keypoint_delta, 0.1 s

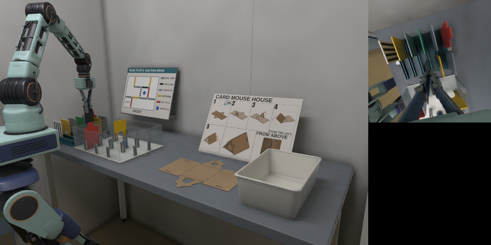R -555 255 1468, 0 100 0, 61 0 79, 3. Base. Camera 427, -1 23 97, 100 2 0

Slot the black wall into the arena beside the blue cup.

R503449499503501503497501495 B500500500
